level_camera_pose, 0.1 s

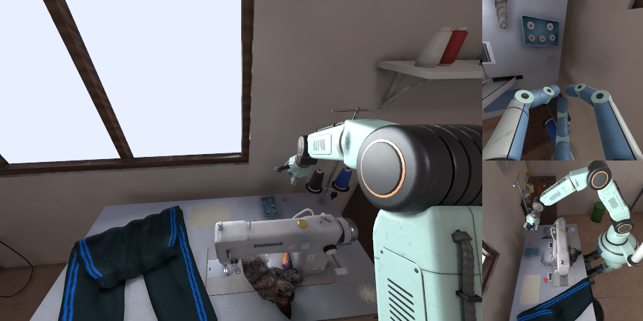R 230 512 589, 4 88 47, 31 -46 83, 12, tips 0 -14 147, 13 7 146, -12 7 146. Base. Camera 754, 0 59 81, 100 0 0
R557628397504588547531454583012t500500500i500500500m500500500 B500500500

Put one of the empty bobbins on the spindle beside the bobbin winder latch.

R548637401503594535534466588014t500499500i501501501m499501501
